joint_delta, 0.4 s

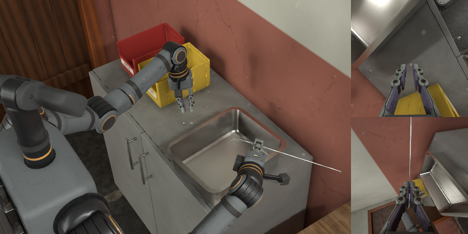R joints 15 -4 110 44 -67 62, 617 -49 270, 69 67 -29, -35 -4 -94, 0. L joints 48 19 55 20 -100 46, 633 361 110, 8 -10 -99, -82 55 -13, 16. Torso joints 737. Camera -61 -872 1382, 34 65 -68, 85 -52 -8

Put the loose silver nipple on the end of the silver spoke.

R496493518412563603500 L525491391420549509500
